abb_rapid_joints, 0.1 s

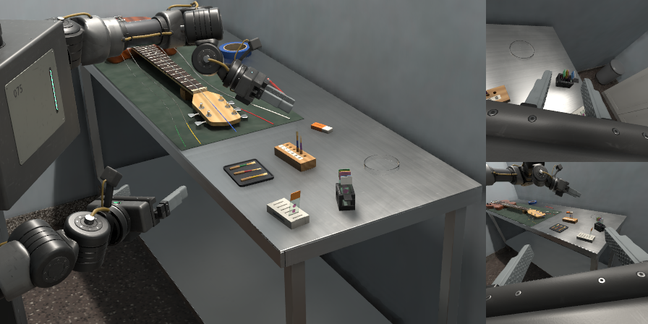R joints 31 67 -31 130 -27 22 -116, 428 -179 258, 20 97 -11, 97 -19 15, 110. L joints 76 54 -64 132 -83 -54 -15, 587 310 226, 87 -2 -49, 9 -98 19, 46. Torso joints 689. Camera 901 -1366 959, -22 86 -46, 97 22 -5
T_ROB_R: MoveAbsJ [30.9,66.6,-31.0,130.1,-27.2,21.7,-116.2], vmax, fine, tool0;
T_ROB_R: g_MoveTo 110.0;
T_ROB_L: MoveAbsJ [76.1,54.0,-63.6,131.7,-83.1,-53.8,-14.7], vmax, fine, tool0;
T_ROB_L: g_MoveTo 46.2;
Set_torso [689.4];

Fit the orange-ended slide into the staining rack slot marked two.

T_ROB_R: MoveAbsJ [30.9,66.7,-31.0,130.1,-27.2,21.8,-116.1], vmax, fine, tool0;
T_ROB_L: MoveAbsJ [92.5,47.8,-86.4,129.6,-84.9,-53.3,1.6], vmax, fine, tool0;
